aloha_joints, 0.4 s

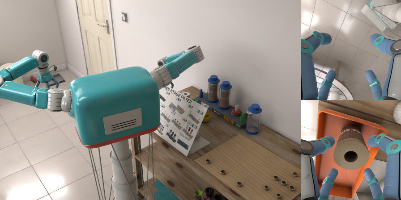R joints 64 82 -86 97 -88 63 44, 424 -463 122, 0 -1 -100, -96 27 -1, 69, tips 0 -41 123, 41 0 123, 0 41 123, -41 0 123. L joints 76 79 -53 125 -73 98 -31, 355 294 346, 0 0 -100, -9 -100 0, 80, tips 0 46 123, 47 0 123, 0 -47 123, -46 0 123. Torso joints 581. Base. Camera -1408 338 1259, 80 -30 -52, -38 -92 -5
[1.326, 1.386, -0.925, 2.175, -1.281, 1.715, -0.537, 0.63, 0.000, 0.046, 0.123, 0.047, 0.000, 0.123, 0.000, -0.047, 0.123, -0.046, 0.000, 0.123, 1.117, 1.434, -1.499, 1.699, -1.542, 1.101, 0.762, 0.55, 0.000, -0.041, 0.123, 0.041, 0.000, 0.123, 0.000, 0.041, 0.123, -0.041, 0.000, 0.123, 0.581, 0.000, 0.000, 0.000]

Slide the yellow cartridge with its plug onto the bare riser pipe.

[1.326, 1.387, -0.925, 2.175, -1.281, 1.715, -0.537, 0.63, 0.000, 0.046, 0.123, 0.047, 0.000, 0.123, 0.000, -0.047, 0.123, -0.046, 0.000, 0.123, 1.079, 1.626, -1.489, 1.866, -1.531, 1.077, 0.733, 0.55, 0.000, -0.042, 0.123, 0.042, 0.000, 0.123, 0.000, 0.041, 0.123, -0.042, 0.000, 0.123, 0.581, 0.000, 0.000, 0.000]
